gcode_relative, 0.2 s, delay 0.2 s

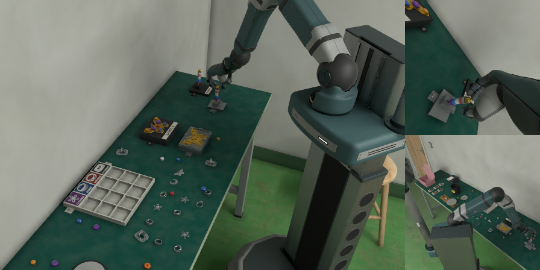R 117 -570 106, -29 -17 -94, 50 -86 0, 24, tips 15 28 124, 24 66 125, 6 66 126. Base. Camera 965 846 1083, -39 -70 -60, -89 45 6

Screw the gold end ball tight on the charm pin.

G91 G1 X0.6 Y-0.2 Z-0.2 A0.0 B0.0 C0.0 S8.4
M100 (thumb) 0.1 2.8 0.0
M100 (index) 0.0 -3.3 0.1
M100 (middle) 0.0 -4.5 -0.5
